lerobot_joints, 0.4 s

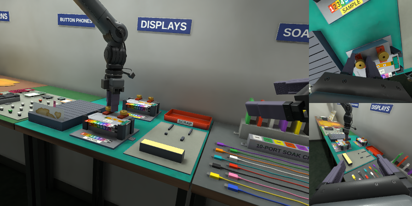R joints -66 48 -25 143 9 7 154, 173 -90 250, 69 68 -26, 72 -58 38, 94. L joints 82 58 -122 94 -52 -7 -93, 421 394 81, 0 0 -100, -61 -79 0, 33. Torso joints 593. Base. Camera -270 28 316, 93 26 -25, 29 -95 10
{"right_j1.pos": -66.2, "right_j2.pos": 48.2, "right_j3.pos": -24.5, "right_j4.pos": 143.2, "right_j5.pos": 9.1, "right_j6.pos": 6.5, "right_j7.pos": 153.9, "right_grip.pos": 100, "left_j1.pos": 82.5, "left_j2.pos": 58.3, "left_j3.pos": -121.7, "left_j4.pos": 94.4, "left_j5.pos": -52.4, "left_j6.pos": -6.7, "left_j7.pos": -92.8, "left_grip.pos": 35, "t1.pos": 592.8, "forward.pos": 0.0, "left.pos": 0.0, "turn_left.pos": 0.0}

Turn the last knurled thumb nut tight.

{"right_j1.pos": -66.2, "right_j2.pos": 48.4, "right_j3.pos": -24.4, "right_j4.pos": 143.2, "right_j5.pos": 9.1, "right_j6.pos": 6.5, "right_j7.pos": 154.0, "right_grip.pos": 100, "left_j1.pos": 82.4, "left_j2.pos": 62.5, "left_j3.pos": -122.1, "left_j4.pos": 98.4, "left_j5.pos": -51.8, "left_j6.pos": -8.9, "left_j7.pos": -93.9, "left_grip.pos": 35, "t1.pos": 592.8, "forward.pos": 0.0, "left.pos": 0.1, "turn_left.pos": 0.0}
